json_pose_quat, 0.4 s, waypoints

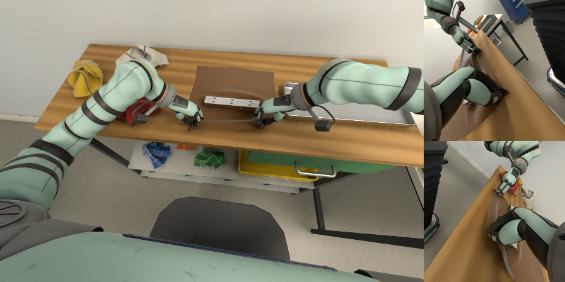R 420 -100 891, -6 2 -100, 20 98 1, 0, tips 12 41 102, 19 44 104, 3 46 104. L 410 122 865, 0 -2 -100, -12 99 -2, 0, tips 13 -37 102, 17 -49 104, 4 -48 104. Base. Head 8 55. Camera 145 10 1313, 43 8 -90, 14 -99 -2
{"right": {"position": [0.420, -0.100, 0.891], "rotation": [0.032, -0.100, -0.994, -0.009], "gripper": 0.000, "thumb": [0.012, 0.041, 0.102], "index": [0.019, 0.044, 0.104], "middle": [0.003, 0.046, 0.104]}, "left": {"position": [0.410, 0.122, 0.865], "rotation": [0.001, 0.060, -0.998, 0.012], "gripper": 0.000, "thumb": [0.013, -0.037, 0.102], "index": [0.017, -0.049, 0.104], "middle": [0.004, -0.048, 0.104]}, "base": [0.000, 0.000, 0.000], "head": [0.138, 0.960]}

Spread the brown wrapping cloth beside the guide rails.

{"right": {"position": [0.420, -0.101, 0.891], "thumb": [0.017, 0.064, 0.087], "index": [0.016, 0.026, 0.094], "middle": [0.004, 0.036, 0.099]}, "left": {"position": [0.416, 0.121, 0.881], "rotation": [0.011, 0.060, -0.998, 0.013], "thumb": [0.014, -0.042, 0.100], "index": [0.017, -0.044, 0.102], "middle": [0.004, -0.047, 0.103]}, "head": [0.141, 0.960]}
